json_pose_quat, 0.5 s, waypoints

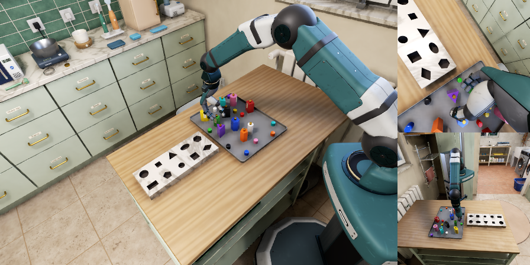R 452 -414 876, -49 35 -80, 66 -44 -60, 54, tips 15 12 124, 21 81 126, 4 81 125. Base. Camera 438 335 1550, 9 -69 -72, -100 -4 -9
{"arm": {"position": [0.452, -0.414, 0.876], "rotation": [0.285, -0.838, -0.444, 0.140], "gripper": 0.054, "thumb": [0.015, 0.012, 0.124], "index": [0.021, 0.081, 0.126], "middle": [0.004, 0.081, 0.125]}, "base": [0.000, 0.000, 0.000]}

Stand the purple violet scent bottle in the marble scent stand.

{"arm": {"position": [0.452, -0.414, 0.862], "rotation": [0.285, -0.838, -0.444, 0.141], "index": [0.022, 0.081, 0.126], "middle": [0.004, 0.082, 0.125]}}
